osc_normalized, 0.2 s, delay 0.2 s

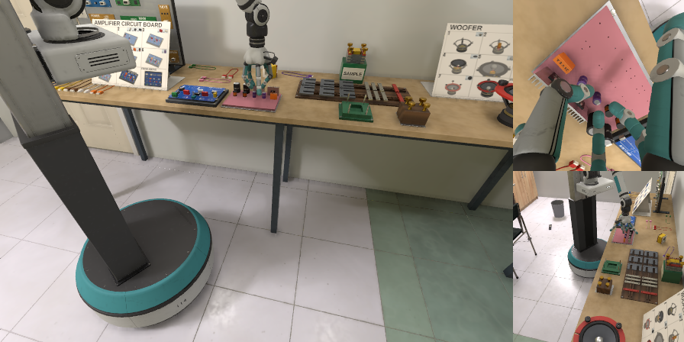R 618 -113 854, -1 1 -100, -56 83 1, 32, tips 0 -24 146, 109 -36 133, 14 20 146, -14 19 146, -110 -36 132. Base. Camera -81 -889 1239, 52 58 -63, 74 -67 -1

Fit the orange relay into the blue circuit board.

[0.085, -0.084, -0.040, 0.000, 0.000, 0.000, 0.60, 0.000, 0.000, 0.000, 0.000, 0.000, 0.000, 0.000, 0.000, 0.000, 0.000, 0.000, 0.000, 0.000, 0.000, 0.000, 0.000, 0.000, 0.000]
